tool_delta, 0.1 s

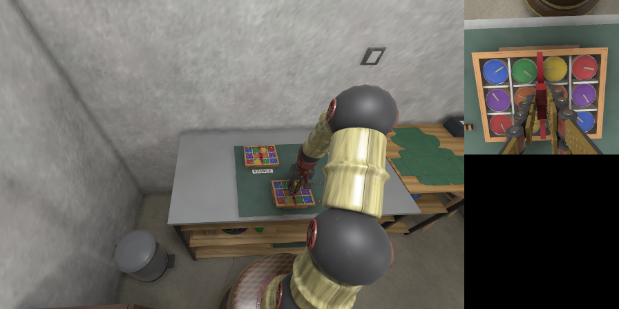R 296 886 509, 0 100 0, -100 0 -5, 14. Base. Camera 943, 0 77 63, 100 0 0

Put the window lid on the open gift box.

R500500501500500500518 B500500500
